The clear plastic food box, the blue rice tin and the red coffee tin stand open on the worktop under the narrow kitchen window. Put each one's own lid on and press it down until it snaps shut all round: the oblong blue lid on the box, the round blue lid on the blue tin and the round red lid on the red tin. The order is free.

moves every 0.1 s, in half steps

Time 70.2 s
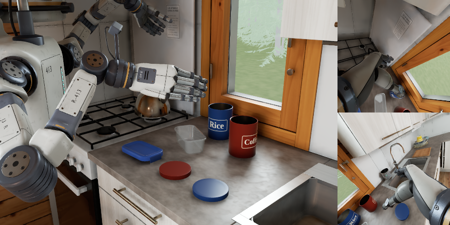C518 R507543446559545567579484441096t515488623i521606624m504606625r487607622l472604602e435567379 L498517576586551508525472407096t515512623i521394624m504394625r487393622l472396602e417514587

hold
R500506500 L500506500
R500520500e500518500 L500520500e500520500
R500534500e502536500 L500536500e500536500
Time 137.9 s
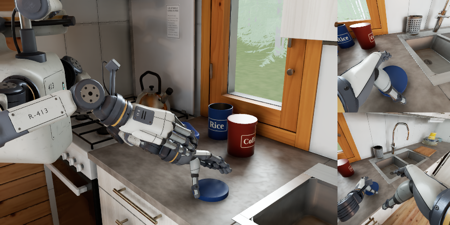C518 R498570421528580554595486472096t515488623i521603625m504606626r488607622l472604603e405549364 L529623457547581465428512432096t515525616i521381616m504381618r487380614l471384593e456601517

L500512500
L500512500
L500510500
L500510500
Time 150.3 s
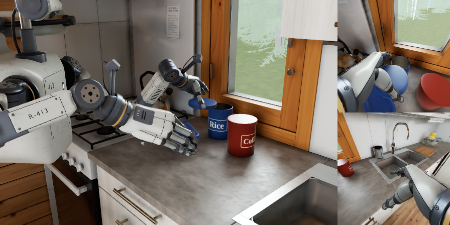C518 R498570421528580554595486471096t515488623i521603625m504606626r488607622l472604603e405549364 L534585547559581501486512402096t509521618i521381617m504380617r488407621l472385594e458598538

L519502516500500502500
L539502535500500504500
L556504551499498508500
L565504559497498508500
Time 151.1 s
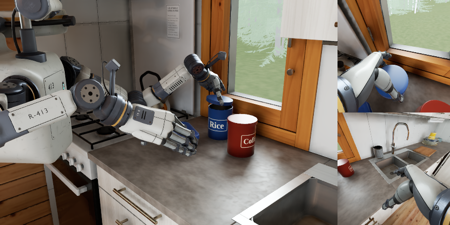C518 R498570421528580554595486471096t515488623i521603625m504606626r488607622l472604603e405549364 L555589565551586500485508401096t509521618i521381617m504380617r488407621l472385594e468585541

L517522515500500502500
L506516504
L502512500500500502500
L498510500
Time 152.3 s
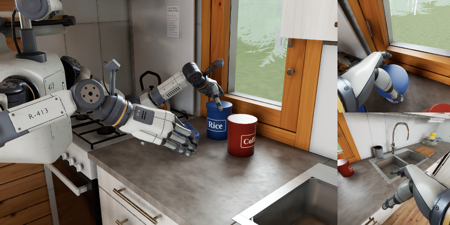C518 R498570421528580554595486472096t515488623i521603625m504606626r488607622l472604603e405549364 L553595567555584500486509401096t509521618i521381617m504380617r488407621l472385594e463591542

L500506500501500488500e483516509
L500506498501500490500
hold
L500500500500500498500
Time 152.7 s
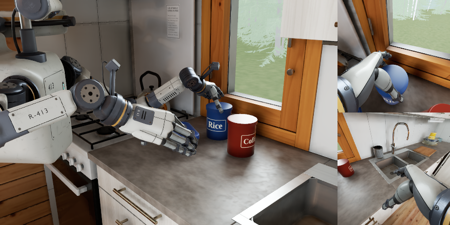C518 R498570421528580554595486472096t515488623i521603625m504606626r488607622l472604603e405550364 L553596567561579501487511401096t509521618i521381617m504380617r488407621l472385594e461594543

hold
hold
Lt501495502r499500500
Lt500499500r500500501l500499500
Lt500502498i500499499m500499499r500499500
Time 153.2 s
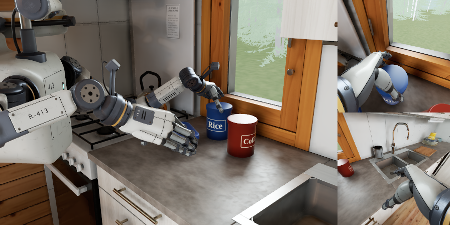C518 R498570421528580554595486472096t515488623i521603625m504606626r488607622l472604603e405550364 L553596567561579501487511402096t509521618i521381617m504380617r488404622l472384594e460594544

Lt499502498i500501500m500502501l500501501
L500498500t499501499m500502502
L500496500t505500501m500499500r499483497l500504503
L500490500t506495502i500502501m500500499r499481496l500504503
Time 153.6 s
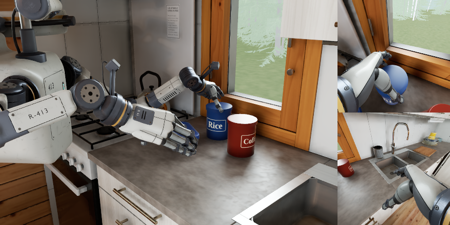C518 R498570421528580554595486472096t515488623i521603625m504606626r488607622l472604603e405550364 L553596567561579501487511402096t511522617i521382617m504381618r488396621l472387596e461593544

L500484500t505493503i500504502m500501499r500480494l500499499
L500480500t502502499i500501501m500502501
L500476500t500504498
L500480500t500505498r500499499
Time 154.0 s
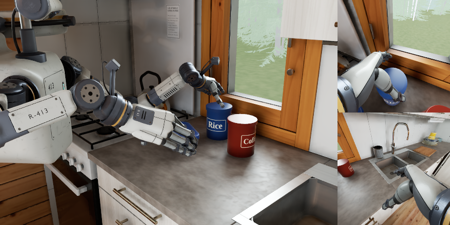C518 R498570421528580554595486472096t515488623i521603625m504606626r488607622l472604603e405550364 L553591567561579501487511402096t514522617i521384618m504382618r488382615l472385594e462592543

L500490500t501502499
Lt501501500
hold
hold
L500500498t500491505i500512507m500511507r500512506l500511508
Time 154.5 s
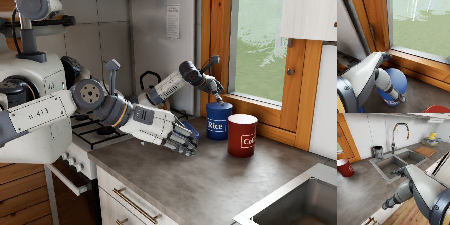C518 R498570421528580554595486472096t515488623i521603625m504606626r488607622l472604603e405550364 L553590567561579501487511402096t515523617i521383618m504383618r488382615l472385594e463591543

L498500496t500488506
L497500492502500502500i500513507m500512506r500512505l500510507
L497502492t500490504i500514503m500512502r500510502l501509505
L497502492504500502500t500489502i500511501m500512500r500514501
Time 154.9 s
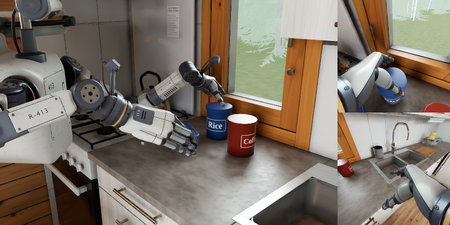C518 R498570421528580554595486472096t515488623i521603625m504606626r488607622l472604603e405550364 L553590565560580502487512402095t515510624i521402626m504398625r488398621l472399604e463591543

L497502492i500511500m500512500r500513500
L497500492502498502500t500494500i500508499m500511500r500511500l500502501
Lt500491500i500504500m500505500r500505500l500501501
L500500498t500495500i500503500m500505500r500503500
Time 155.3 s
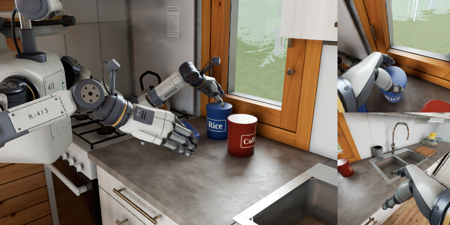C518 R498570421528580554595486472096t515488623i521603625m504606626r488607622l472604603e405550364 L552591564559581503487513402074t515499625i521411625m504410625r488411622l472402605e463592542

L500502500t500495500l500492496
L500508500t500499500i500501500m500501500l500498499
L500516500t500494500i500504500m500502500l500501500
L498522500t500498500i500501500m500501500
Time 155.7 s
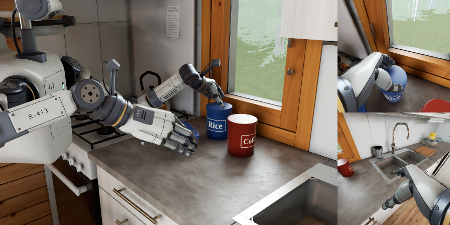C518 R498570421528580554595486472096t515488623i521603625m504606626r488607622l472604603e405550364 L552593564559581503487513402067t515494625i521413625m504412625r488412621l473401605e462592542

L498524500t500495500i500502500m500502500l500510504
L498528500t499500500i500499500m500499500
L500536500i500499500m500499500
L500542500t496501500r498501501
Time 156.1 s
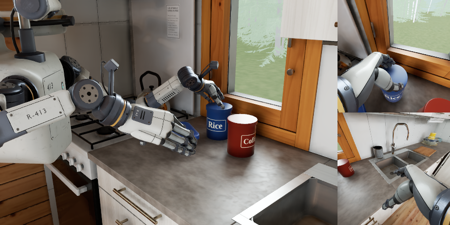C518 R497570420528580554595486472096t515488623i521603625m504606626r488607622l472604603e405549364 L551594564561579504487514402066t519493624i521413625m504412625r490411621l473413610e461594542

L500544500t495502500
Lt493502500
L504540502t492503500r495502501
L506520502497500508500t491503499
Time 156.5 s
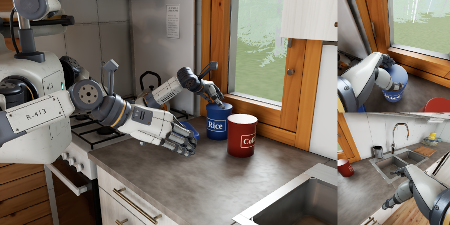C518 R497570420528579554595486471096t515488623i521603625m504606626r488607622l472604603e405549364 L551594564561579504487514402065t520493625i521413625m504412625r490411621l473413610e460595542

L508500501t490503499r494502501
L506484500t490503499
L500472500t493502499
L498474500t501500500r501500500
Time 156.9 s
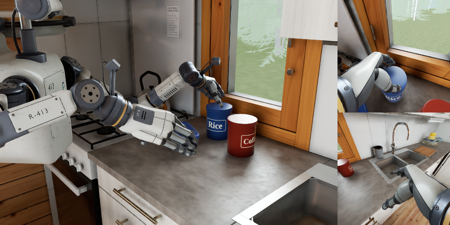C518 R497570421528580554595486472096t515488623i521603625m504606626r488607622l472604603e405550364 L552590564559581503487513402068t509496624i521413625m504412625r485413622l473413610e463592542

Lt504499501r502499500
Lt505499501
Lr501499500
L500498500t502505500i500493500m500494500r501493500l499491497
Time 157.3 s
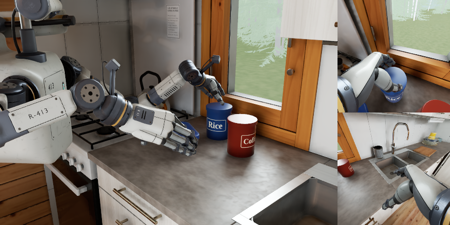C518 R498570421528580554595486472096t515488623i521603625m504606626r488607622l472604603e405550364 L552589564559581503487513402068t514495624i521413625m504412625r487412622l473413610e463591542

L494482498t501517499i500485500m500482500r501482500l499486494e503494508
L487464493i500485500
L473452488t500512498r500489499
L463444483i500496499l499494497
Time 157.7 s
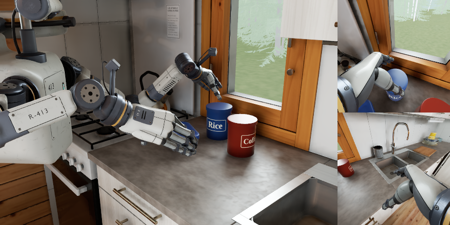C518 R498570421528580554595486472096t515488623i521603625m504606626r488607622l472604603e405550364 L548581562559581503487513402096t515511623i521398625m504395625r488394622l473403606e464590543

L454440478i500497499l499494497
L444436473m500499500r500499500l499494497
L442438471
L444442471l500498499
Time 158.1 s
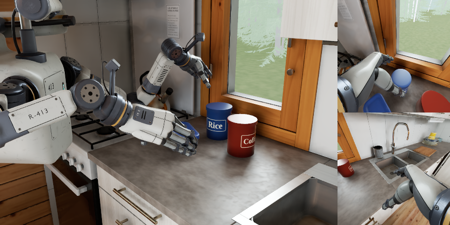C518 R498570421528580554595486472096t515488623i521603625m504606626r488607622l472604603e405550364 L536567556559581503487513402096t515512623i521395624m504394625r488393622l472396603e466587542

L448448474e517488459
L456454478e520494421
L465466483e516494421
L473476488e511492441
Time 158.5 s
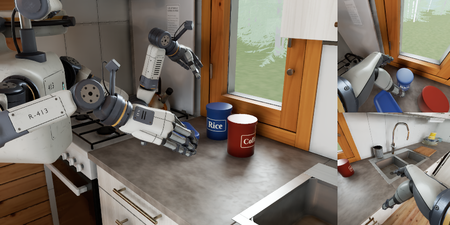C518 R498570420528580554595486472096t515488623i521603625m504606626r488607622l472604603e405549364 L527558552559581503487513402096t515512623i521395624m504394625r488393622l472396602e470585529

L486486495e507494468
L496496498
hold
hold
